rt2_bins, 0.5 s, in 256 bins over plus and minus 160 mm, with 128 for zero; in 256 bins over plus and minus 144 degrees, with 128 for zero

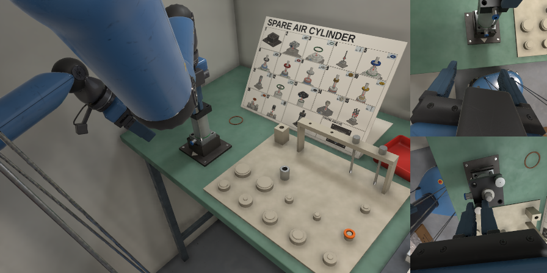R 471 124 973, 0 1 -100, 99 -15 0, 14. L 353 205 955, 46 -20 -86, -39 -92 0, 80. Base. Camera -8 -416 1431, 53 58 -61, 64 -75 -15

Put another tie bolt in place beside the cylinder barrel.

0 128 129 128 128 128 121 188 128 128 128 128 128 128 38 128 128 128
